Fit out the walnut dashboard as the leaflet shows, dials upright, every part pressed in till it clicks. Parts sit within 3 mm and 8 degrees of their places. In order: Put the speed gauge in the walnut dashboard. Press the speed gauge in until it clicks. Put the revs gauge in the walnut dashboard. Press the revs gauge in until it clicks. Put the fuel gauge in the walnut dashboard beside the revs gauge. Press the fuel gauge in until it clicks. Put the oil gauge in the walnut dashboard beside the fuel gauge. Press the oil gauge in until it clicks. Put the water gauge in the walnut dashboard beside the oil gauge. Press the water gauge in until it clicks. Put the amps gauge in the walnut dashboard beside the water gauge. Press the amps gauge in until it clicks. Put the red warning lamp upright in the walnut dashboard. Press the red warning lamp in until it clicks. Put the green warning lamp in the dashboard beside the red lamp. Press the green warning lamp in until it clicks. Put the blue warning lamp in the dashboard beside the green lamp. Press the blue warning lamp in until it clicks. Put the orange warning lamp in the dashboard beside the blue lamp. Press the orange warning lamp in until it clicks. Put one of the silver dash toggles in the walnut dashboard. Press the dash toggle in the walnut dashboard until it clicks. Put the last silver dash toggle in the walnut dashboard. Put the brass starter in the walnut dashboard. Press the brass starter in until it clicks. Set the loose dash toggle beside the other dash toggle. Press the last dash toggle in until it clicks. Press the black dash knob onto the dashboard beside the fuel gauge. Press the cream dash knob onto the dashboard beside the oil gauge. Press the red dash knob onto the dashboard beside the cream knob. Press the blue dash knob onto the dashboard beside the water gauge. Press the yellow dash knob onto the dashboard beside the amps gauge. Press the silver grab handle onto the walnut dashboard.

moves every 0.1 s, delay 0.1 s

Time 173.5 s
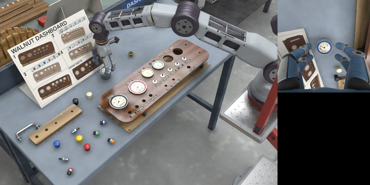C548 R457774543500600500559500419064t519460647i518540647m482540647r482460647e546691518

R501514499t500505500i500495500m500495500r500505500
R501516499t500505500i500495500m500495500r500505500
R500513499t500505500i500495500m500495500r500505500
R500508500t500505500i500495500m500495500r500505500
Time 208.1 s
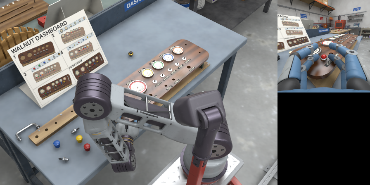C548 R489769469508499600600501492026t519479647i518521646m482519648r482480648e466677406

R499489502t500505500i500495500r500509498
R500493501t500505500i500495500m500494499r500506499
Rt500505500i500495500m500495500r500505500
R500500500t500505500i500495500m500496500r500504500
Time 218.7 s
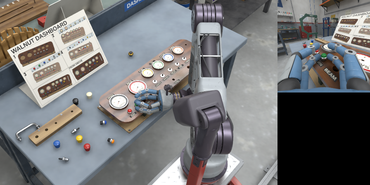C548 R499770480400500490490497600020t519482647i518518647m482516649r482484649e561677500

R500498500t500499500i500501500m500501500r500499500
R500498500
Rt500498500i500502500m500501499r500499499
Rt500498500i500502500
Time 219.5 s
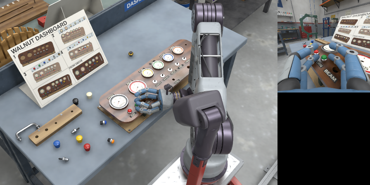C548 R499770480400500490490497600028t519479647i518522647m482521648r482479648e561677499

R499490501t500505500r500509498
R499489501t500505500i500494500m500492499r500508499
R500493500t500505500i500494500m500494500r500506500
Rt500505500i500494500m500495500r500505500
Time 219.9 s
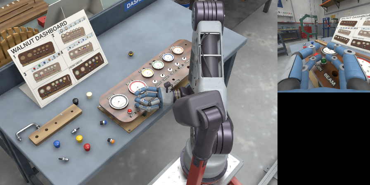C548 R499766481400500490490497600014t519485647i518515647m482510647r482489647e561673497

R500501500t500505500i500494500m500494500r500506500
R500502500t500505500i500494500r500505500
R500502500t500505500i500494500
R500503500t500505500i500494500r500503499
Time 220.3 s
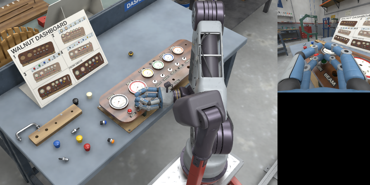C548 R499766481400500490490497600000t519492647i518508647m482507648r482493648e561673497

R500504500t500501500i500497499m500495498r500505498
R500505500t500511494i500483491m500481490r500518490
R500506500t500514493i500479489m500478488r500522488
R500507501t500516491i500476486m500474485r500526485
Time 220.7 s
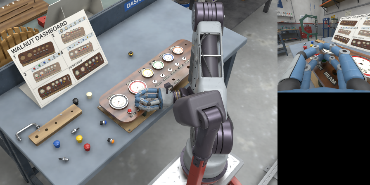C548 R499768480400499490490497600000t519494646i518505646m482506647r482494647e561675498

R500508501t500509496i500486493m500484492r500516492
R500508500t500502499i500497498m500493497r500506497
Rt500501499m500494497
Ri500497498
Rr500506497
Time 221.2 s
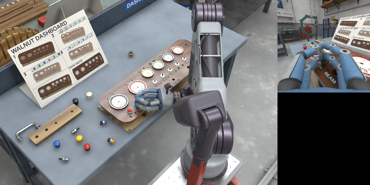C548 R499768480400498490490497599000t519493646i518506646m482507647r482494647e561676499

Rt500502499
R498503501501496498500t500500499i500498499m500495498r500504498
R496495501503490496500t500495500i500504500m500502499r500497499
R492490502506482495500t500491501i500511501m500509500r500491500
R488489502508474494500t500491501i500512501m500511500r500489500
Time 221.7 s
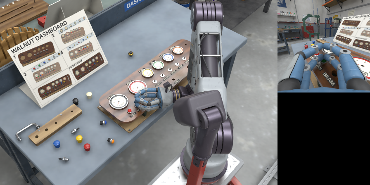C548 R498766480402502480480495598002t519490646i518507646m482507647r482492646e557670495

R485492502510468493500
R484493502512466493500t500498500i500504500m500504500r500496500
R482494502514466493500i500501500
R481494502515467494500
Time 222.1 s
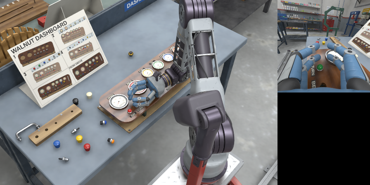C548 R491763480423518439437484576019t519483647i518518647m482517647r482483647e543662487

R481495501516467495500t500501500i500499500
R480495500517467495500r500501500
R479496499518468496500
R479497498518468498500
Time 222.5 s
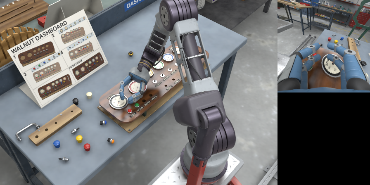C548 R484762480462542417408478531018t519483647i518517647m482517647r482483647e526659479

R479497497519468500500
R478497496520468501500
R479498495520469502500
R479499494520469503500
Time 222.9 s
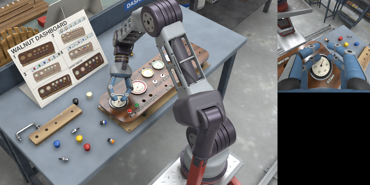C548 R476761478501566425405477478018t519484647i518517647m482517647r482484647e513655467

R479500492520469505500
R480501491520469506500
R481502490520470508500
R481503490519470509500
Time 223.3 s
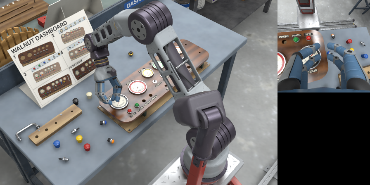C548 R468762476525586454428484432018t519484647i518517647m482517647r482484647e506649452

R483505489518469510500
R484508489518469511500
R485511488517469513500
R485515488516469514500
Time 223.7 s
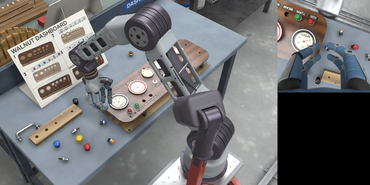C548 R460765472523597492469499405018t519484647i518517647m482517647r482484647e507642438

R487522489514470514500
R490531490512472513500
R494533492508480510500
R497527494504490506500
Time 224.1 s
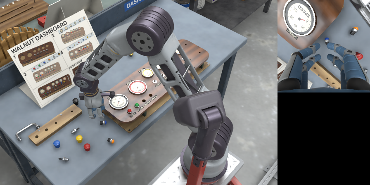C548 R454776468502599517510517402018t519484647i518517647m482517647r482484647e505641432

R499517498502496502500
R500508500
hold
hold
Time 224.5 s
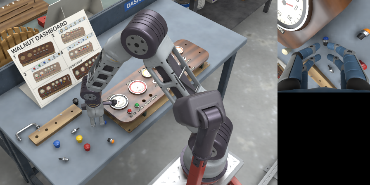C548 R453782468498598520515520403018t519484647i518517647m482517647r482484647e503643433

R500500500
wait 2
R499505499500501501500
R497510498
R497512498500502500500
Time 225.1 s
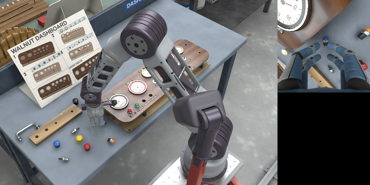C548 R453784467497598520514520403018t519484647i518517647m482517647r482484647e501644433

R498511499
R499509500
R500507500
R500506500
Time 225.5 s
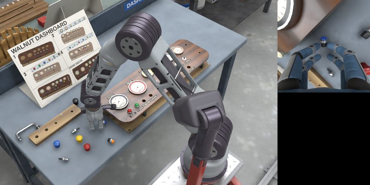C548 R452788467497598520513520403018t519484647i518517647m482517647r482484647e498646434

R500504500
hold
R500501500
hold
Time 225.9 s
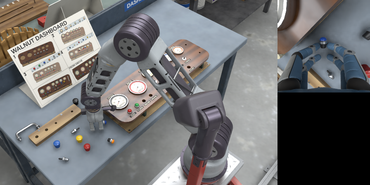C548 R452789467497598520513520403017t519484647i518516647m482516646r482484647e498647434

hold
Rt500502500i500498500m500499500r500502500
Rt500505500i500495500m500496500r500505500
Rt500505500
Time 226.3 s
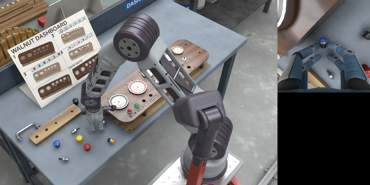C548 R452789467497598520513520403015t519484647i518515646m482516646r482485647e497647434

Rt500500499i500501500m500496500r500505500
Rt500500499i500501500m500496500r500505500
Rm500496500r500505500
Rm500496500r500505500
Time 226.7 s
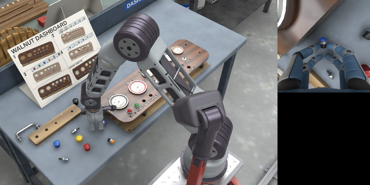C548 R452790467497598520513520403015t519485647i518515646m482511646r482491647e497647434

Rm500496500r500505500
Rm500496500r500503500
Rt500502499i500497499m500498499r500503498
Rt500506498i500492497m500492496r500508496
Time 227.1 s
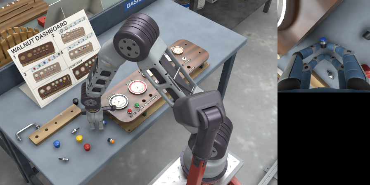C548 R452790467497598520513520403014t519485647i518515646m482508647r482494647e497647434

Rt500510496i500486494m500487493r500514492
Rt500510496i500485494m500486493r500515493
hold
hold
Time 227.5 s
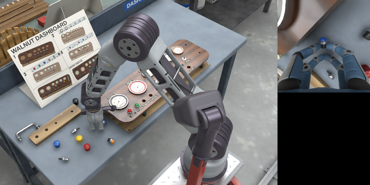C548 R452790467497598520513520403011t519486646i518513646m482507646r482496646e497647434

R496499494500494501500
R491498487500487501500
R488498480500481500500
R486500478500478499500
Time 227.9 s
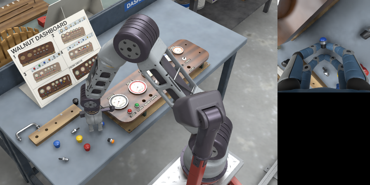C548 R449789462493598519529520406011t519486646i518513646m482507646r482496646e497646432

R488501480500481500500
R491502486500486500500
R496501493500492500500
R498501497
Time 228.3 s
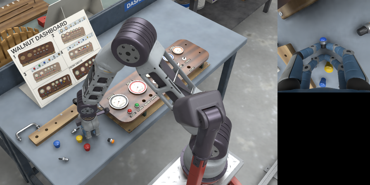C548 R445790456490598518549520415011t519486646i518513646m482507646r482496646e496647429

hold
R500500500
Rt500507497i500490496m500490495r500510495
R500499500t500502499i500496499m500496499r500504499
R500498500t500499500i500501500m500501500r500499500
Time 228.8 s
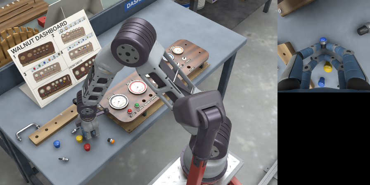C548 R445789455490598518549520415012t519486646i518513646m482507646r482496646e496647428

hold
R500499500t500499500i500501500
R500499500i500501500m500501500r500499500
Rt500497500i500503500m500503500r500497500
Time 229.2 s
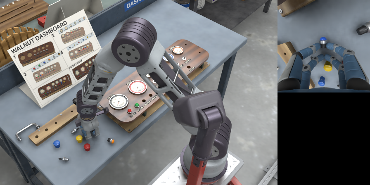C548 R445789455490598518549520415016t519484646i518515646m482509646r482494647e496646428

Rt500497500
Rm500505500r500495500
R501499501t500499500m500506500r500493500
R504495503498500498500t500497500i500504500m500508500r500489500
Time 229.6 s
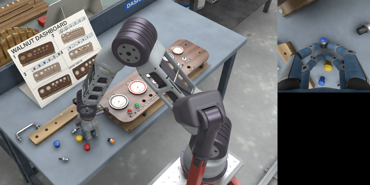C548 R445789456490598518549520415021t519481646i518518646m482513646r482489646e496646428

R509489507497500496500t500496500i500504500m500508500r500490500
R516486512494500494500t500498500
R521485515490499493500r500496500
R518491513489499495500
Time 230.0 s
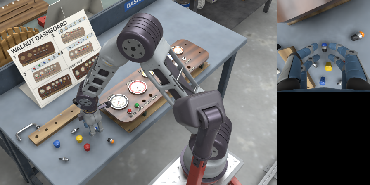C548 R451783460497600508551508414028t519478646i518521646m482521646r482479646e502643432

R513496509491499497500
R507499505
hold
hold
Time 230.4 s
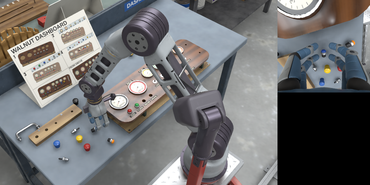C548 R455782462500600500552500414028t519478646i518522646m482521646r482479646e504643436

hold
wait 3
R500508500500499500500
R499515500
R499516500499499500500
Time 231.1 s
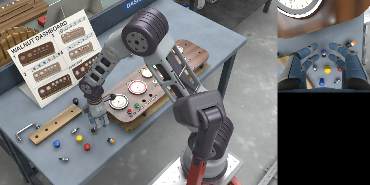C548 R455784462500600500552500415028t519478646i518522646m482521646r482479646e502645437

R500512500
R500508500
R500505500
hold
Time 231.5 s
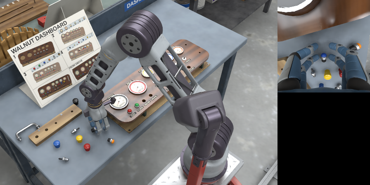C548 R455789462500600499553500415028t519478646i518522646m482521646r482479646e499647438

hold
hold
Rt500504500i500496500m500489500r500512500
hold
Rm500488499r500512499
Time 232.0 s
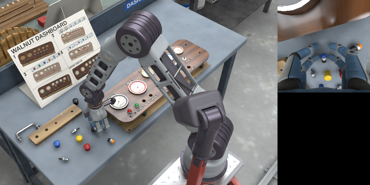C548 R455789462500600499553500415024t519480646i518520646m482518647r482483647e499647438

Rm500487498r500514497
R500501500m500486497r500516496
hold
Rm500486496
hold
Rm500485496
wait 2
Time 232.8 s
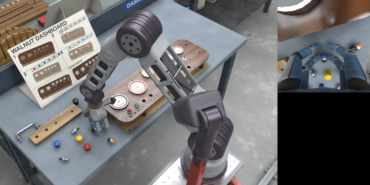C548 R455789462500600499553500415020t519482646i518518646m482517649r482484649e499647438

R501489500500501499500
R502475501499504498500
R507460503496512496500
R512453505492520493500
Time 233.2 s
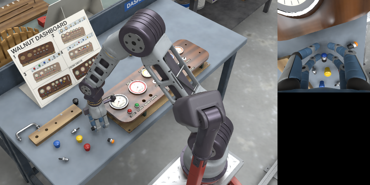C548 R455782462501600498548497413020t519482646i518518646m482517650r482484649e505642436

R516456507488528490500
R518467508486533488500
R519476508485534488500
R519481508484534488500
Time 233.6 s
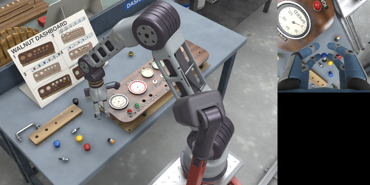C548 R463764464510597477506477403020t519482646i518518646m482517650r482484649e513639440

R519486509483534489500
R519490509483534489500
R519493509482534489500
R518494509481533490500
